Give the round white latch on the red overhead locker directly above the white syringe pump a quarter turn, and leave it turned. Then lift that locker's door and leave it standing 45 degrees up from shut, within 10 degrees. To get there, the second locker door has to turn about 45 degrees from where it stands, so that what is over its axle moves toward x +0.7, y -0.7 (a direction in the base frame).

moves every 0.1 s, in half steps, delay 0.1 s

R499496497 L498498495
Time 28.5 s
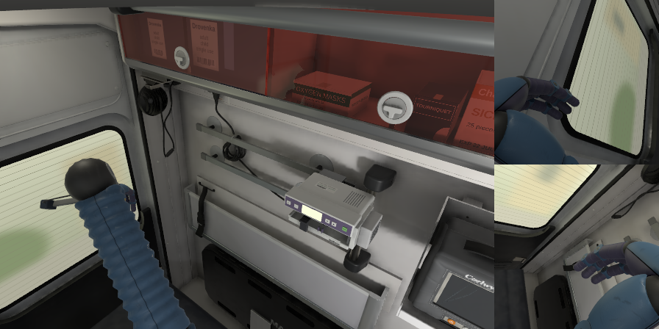C531 R421639397500600500489500599116t515473639i523611642m506611642r489611637e480663296 L297613383500600500511500401116t515527639i523389642m506389642r490388637e290644271

R499494497 L498500495
R498490495e490510513 Le499504508
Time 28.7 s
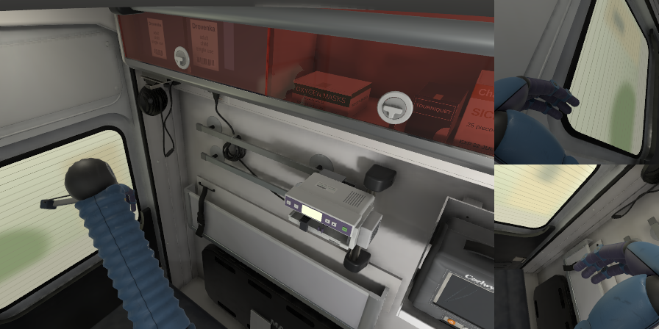C531 R421639397500600500489500599116t515473639i523611642m506611642r489611637e480663296 L297613383500600500511500401116t515527639i523389642m506389642r490388637e291644271

R498486495e487512518 Le488502508
R498482495e485508519 Le480500504
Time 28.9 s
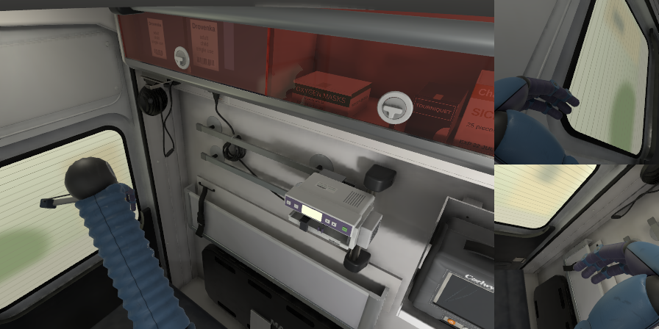C531 R421638397500600500489500599116t515473639i523611642m506611642r489611637e480663297 L297613383500600500511500401116t515527639i523389642m506389642r490388637e289644271

R498476495e484500517 L499500497e476498505
R498472495e483496514 L497500497e472496505
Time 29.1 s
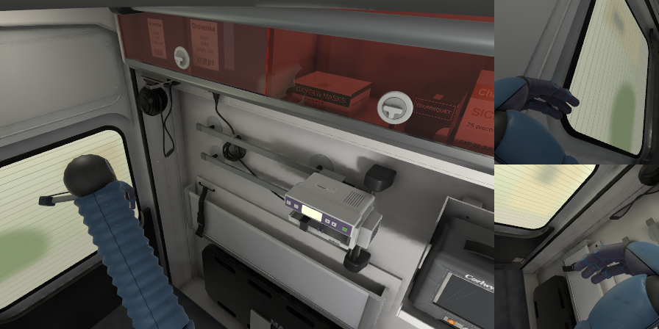C531 R421636397500600500489500599116t515473639i523611642m506611642r489611637e479664298 L297613383500600500511500401116t515527639i523389642m506389642r490388637e286644270

R498468495e481490513 Le470494504
R497468497e482488512 L497502497e465494504
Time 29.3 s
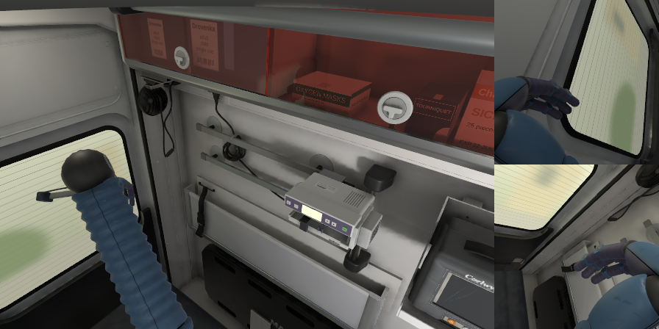C531 R421633396500600500489500599116t515473639i523611642m506611642r489611637e478663299 L297613383500600500511500401116t515527639i523389642m506389642r490388637e283642270

R497464497e482482512 Le466490502
R499460497e483478510 Le466488502
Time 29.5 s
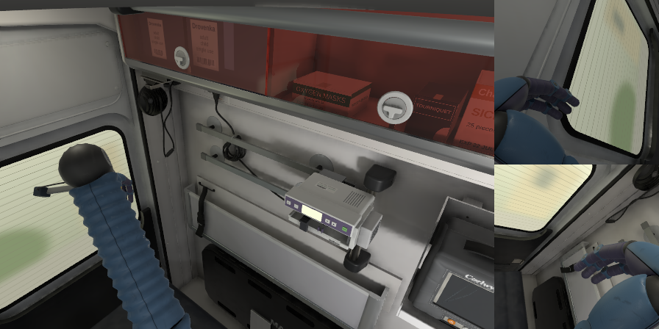C531 R420629396500600500489500599116t515473639i523611642m506611642r489611637e477661300 L297613383500600500511500401116t515527639i523389642m506389642r490388637e278641269

R499458497e481476509 Le466488502
R501458498e481474509 Le466486502
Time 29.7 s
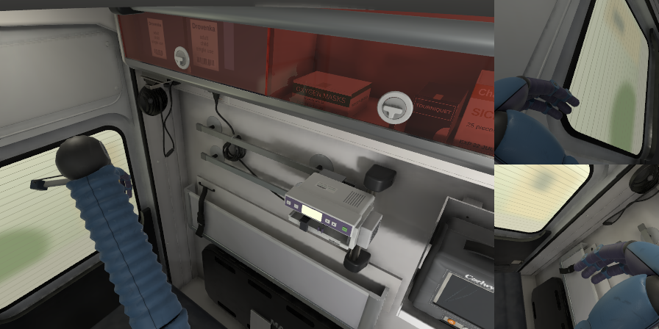C531 R421625396500600500489500599116t515473639i523611642m506611642r489611637e475658301 L297613383500600500511500401116t515527639i523389642m506389642r490388637e274639268

R499456497e481472509 Le468486503
R499454497e481470509 L500498496e468484503
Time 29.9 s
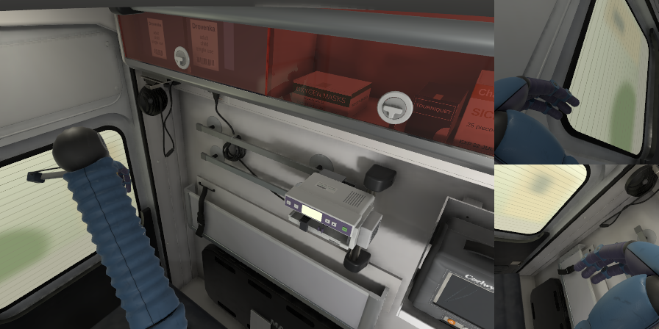C531 R421621396500600500489500599116t515473639i523611642m506611642r489611637e474655301 L297613383500600500511500401116t515527639i523389642m506389642r490388637e269637268

R499452497e482468507 Le471484502
R501452498e482468507 Le473482501
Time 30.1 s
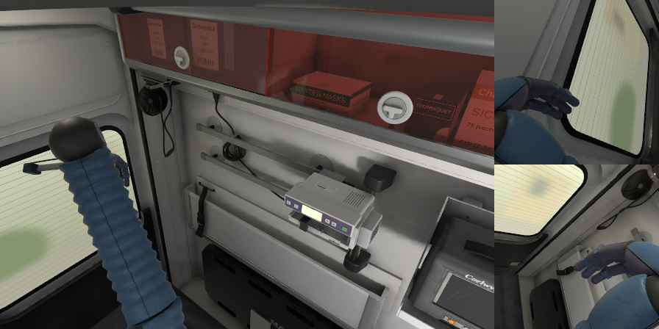C531 R420616396500600500489500599116t515473639i523611642m506611642r489611637e473651302 L297613382500600500511500401116t515527639i523389642m506389642r490388637e265635267

R501454498e482468507 Le474484504
R501454498e482466507 Le477482503
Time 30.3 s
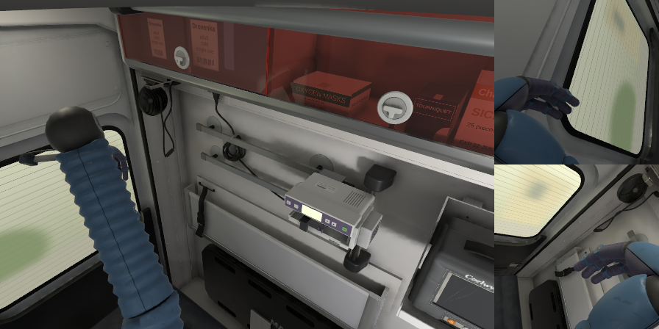C531 R420611396500600500489500599116t515473639i523611642m506611642r489611637e471647302 L297614382500600500511500401116t515527639i523389642m506389642r490388637e261633266

R501456498e482468507 Le479482504
R501456498e483470508 L502496496e480482504
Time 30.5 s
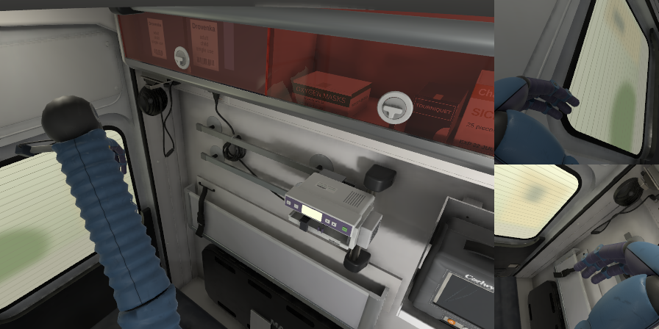C531 R420607396500600500489500599116t515473639i523611642m506611642r489611637e470643302 L297614382500600500511500401116t515527639i523389642m506389642r490388637e258630266

R501458498e485472509 Le479482504
R502460496e485474509 Le481482503
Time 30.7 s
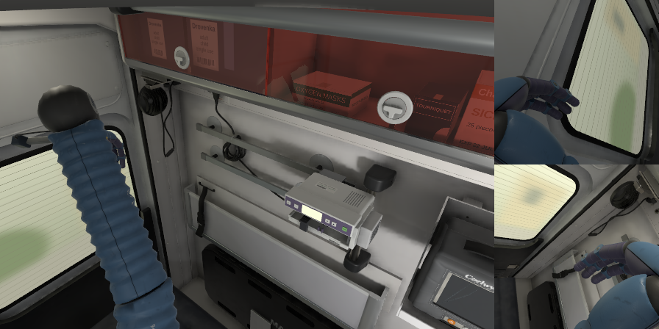C531 R420602397500600500489500599116t515473639i523611642m506611642r489611637e469640303 L297613382500600500511500401116t515527639i523389642m506389642r490388637e255628265

R500464496e485476509 Le485484504
R502470496e483480508 Le489490506
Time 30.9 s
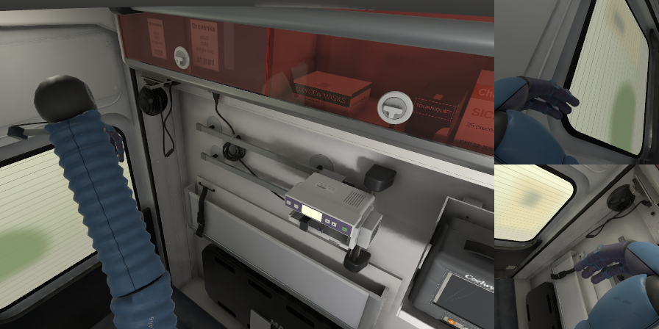C531 R420598397500600500489500599116t515473639i523611642m506611642r489611637e468636304 L297613382500600500511500401116t515527639i523389642m506389642r490388637e252625265

R501472498e482482507 Le493490506
R501474498e482486507 Le495492506
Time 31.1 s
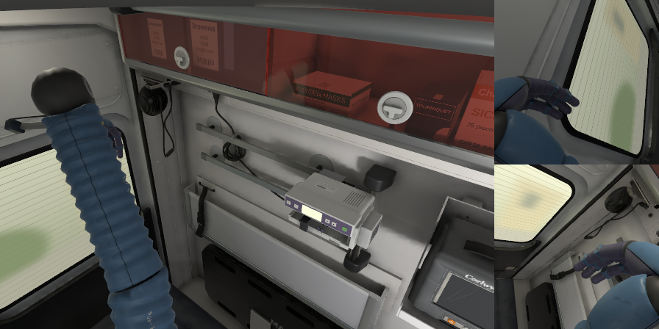C531 R420595397500600500489500599116t515473639i523611642m506611642r489611637e467634304 L297613382500600500511500401116t515527639i523389642m506389642r490388637e250624264

R502476496e482488507 L502494496
R503480497e482492505
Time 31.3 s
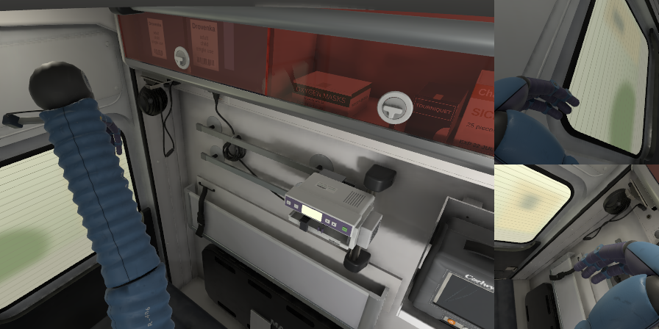C531 R420593397500600500489500599116t515473639i523611642m506611642r489611637e466633305 L297614382500600500511500401116t515527639i523389642m506389642r490388637e249622264

R503488497e482498505
R502492496e482502505
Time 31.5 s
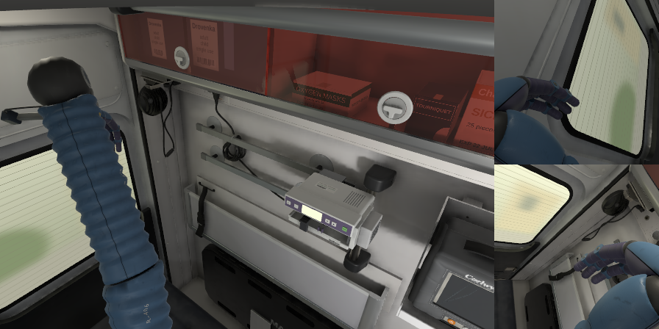C531 R420592397500600500489500599116t515473639i523611642m506611642r489611637e465632305 L297613382500600500511500401116t515527639i523389642m506389642r490388637e248621264

Re485502504
hold
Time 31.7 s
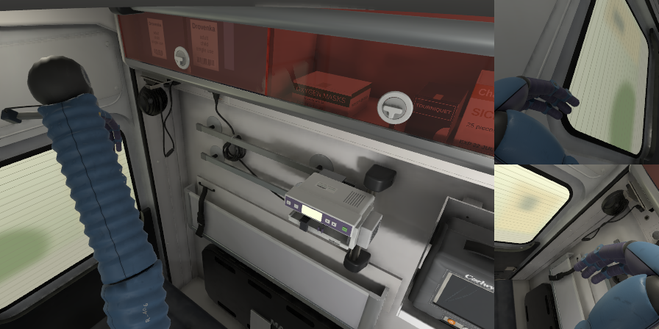C531 R420592397500600500489500599116t515473639i523611642m506611642r489611637e464632306 L297614382500600500511500401116t515527639i523389642m506389642r490388637e248621264

hold
R528484495509508500500t500502501i500498500m500498500r500498500
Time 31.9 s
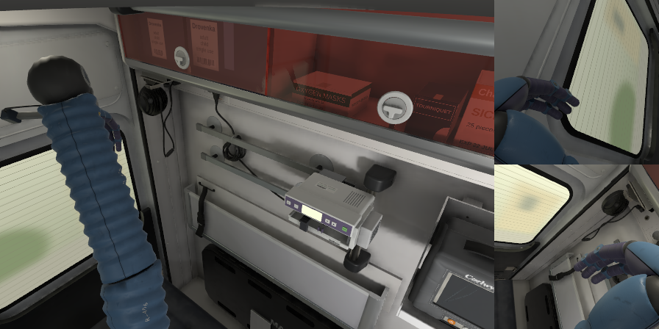C531 R420592397500600500489500599116t515473639i523611642m506611642r489611637e464632306 L297614382500600500511500401116t515527639i523389642m506389642r490388637e248621264

R560474494520518500500t500505502i500495500m500495500r500495500
R597464489524534500500t500507502i500492500m500492500r500492500
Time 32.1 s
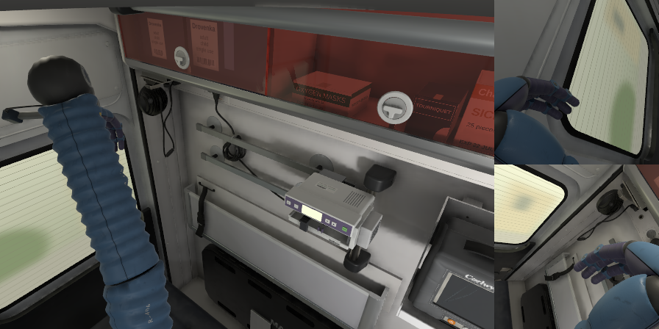C531 R423590397500600504493496600116t515474639i523609642m506610642r489610637e465632306 L297614383500600500511500401116t515527639i523389642m506389642r490388637e248621264

R622460482527546499500t500509502i500491500m500490500r500490500 L506492496
R633458476528550497500t500510501i500490500m500490500r500490500
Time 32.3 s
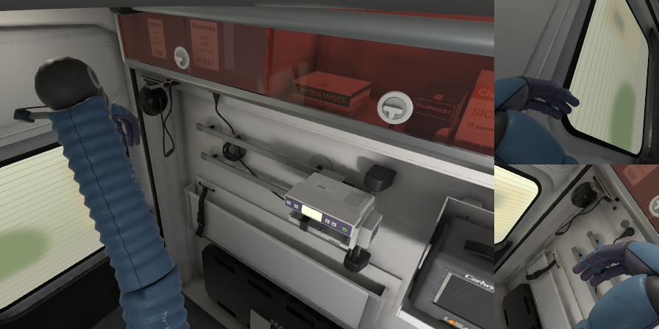C531 R434586397502599513507487599109t515480641i523604642m506604642r490604637e473634305 L297613382500600500511500401116t515527639i523389642m506389642r490388637e248621264

R633460472528552497500t500508503i500490500m500490500r500490500
R629464470529552498500t500510500i500489500m500490500r500490500e578508473
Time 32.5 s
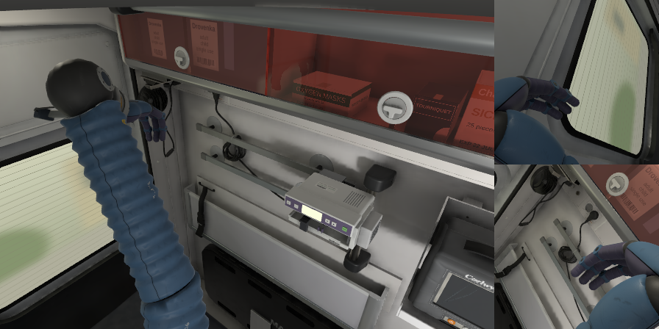C531 R445583395505598520521479596099t515485642i523599642m506599642r490599637e481635303 L297613382500600500511500401116t515527639i523389642m506389642r490388637e248621264

R627464467529552498500i500489500m500489500r500489500e575508470
R627466465530550496500t500504498i500490500m500489500r500489500e570510470 L497498497
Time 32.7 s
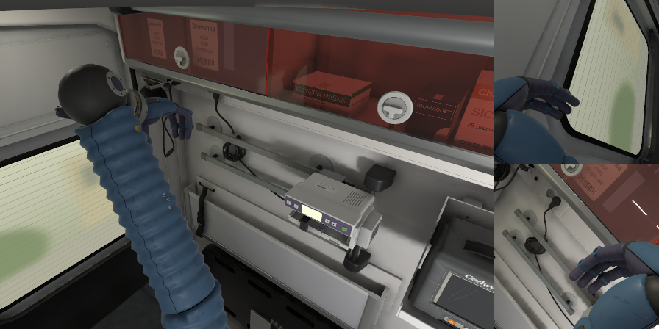C531 R463579392511594531542467584083t515493643i523590642m506590642r490591637e490636300 L298613382500600500511500401116t515527639i523389642m506389642r490388637e248621264

R626468464532550497500t500503499i500490500m500489500r500489500e565512472
R625470466534548498500t500508498i500490500m500490500r500490500e566516470
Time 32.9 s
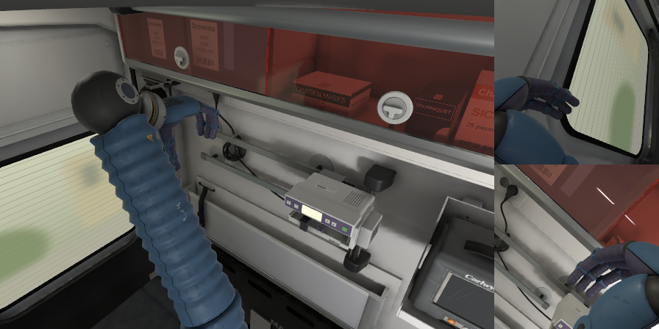C531 R477575389519590539556457571077t515491644i523583642m506583642r490583637e498636296 L297613382500600500511500401116t515527639i523389642m506389642r490388637e248621264

R624468468537542497500t500510500i500489500m500490500r500490500
R625466475542532490500t500508501i500489500m500489500r500490500
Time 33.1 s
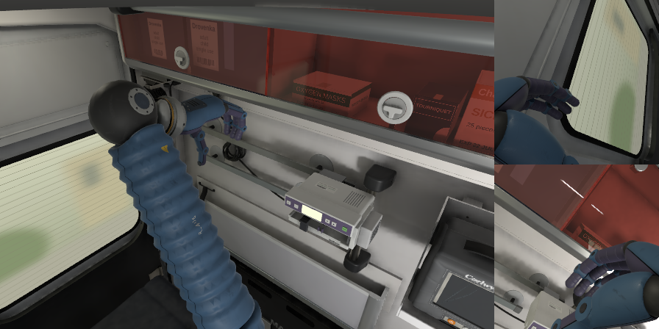C531 R491572387527584547567449554063t515498642i523576642m506576642r490577637e506638293 L297613382500600500511500401116t515527639i523389642m506389642r490388637e248621264

R626466482547524484500t500507501i500494500m500490500r500494500
R627466485548518480500t500509501i500495500m500495500r500495500e580550459
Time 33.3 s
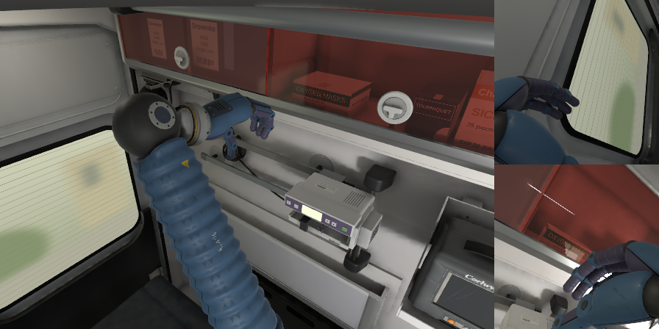C531 R505568385535575556570439538051t515503643i523569642m506569642r490570637e513641289 L297613382500600500511500401116t515527639i523389642m506389642r490388637e248621264

R627466485547514477500t500510501i500496500m500497500r500496500e580552453
R626468482547512477500t500511501e577556451
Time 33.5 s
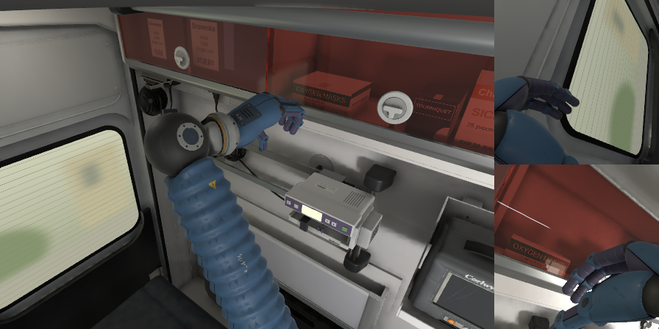C531 R519564384544561565567429522043t515509644i523567642m506566642r490568637e522646284 L298613383500600500511500401116t515527639i523389642m506389642r490388637e248621264

R626472484547510477500t500504500i500497499m500498499e570556452
R626472484546506475500t500514501i499491497m500495498e567554449
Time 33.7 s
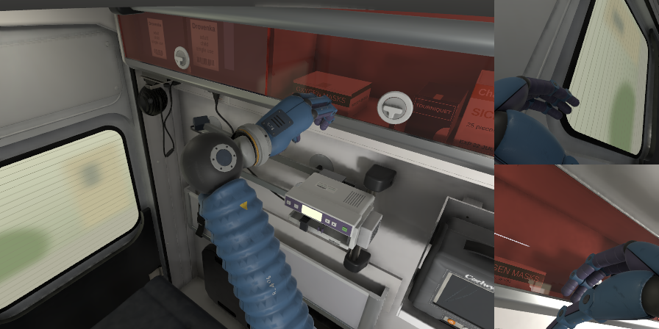C531 R533561383552546573561421506034t515515644i523564642m506565642r490565637e530651279 L298613382500600500511500401116t515527639i523389642m506389642r490388637e248621264

R621474484542504475500t499501500i500501500m500501500e560552448
R602478487534500478500t500504500i500500501m500500501
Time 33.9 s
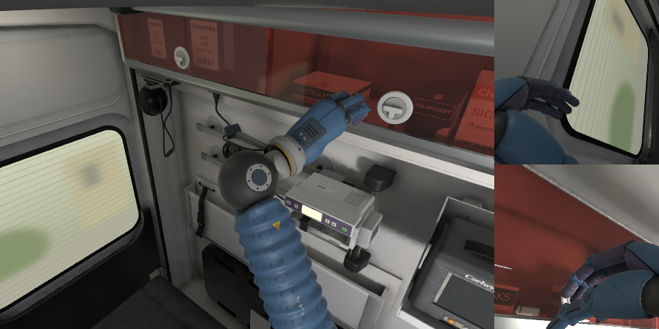C531 R547557382557529577554416492024t515521645i522559640m506562641r490565637e538656273 L298613382500600500511500401116t515527639i523389642m506389642r490388637e248621264

R578484491523498482500t500496499i501505501m500503501
R552490492516498488500i500502501
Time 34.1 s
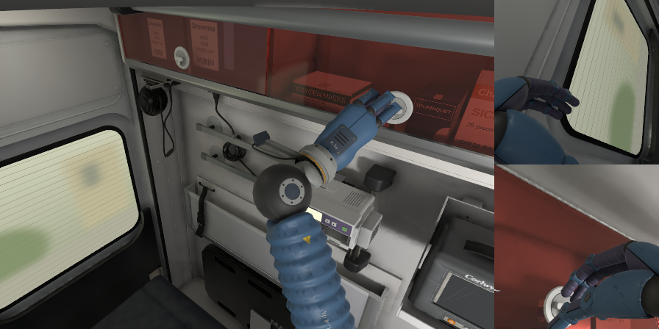C531 R558555381558516580548414482028t515520645i523562642m506564642r490565637e543660268 L298613382500600500511500401116t515527639i523389642m506389642r490388637e248621264

R534490493512500492500t500498500m500501500
R515492496506500496500
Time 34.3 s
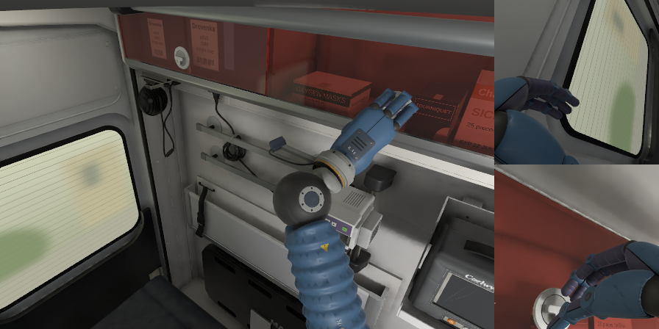C531 R563554380558510581545413478030t515519644i523564642m506565642r490565637e546663266 L298613382500600500511500401116t515527639i523389642m506389642r490388637e247621264

hold
hold
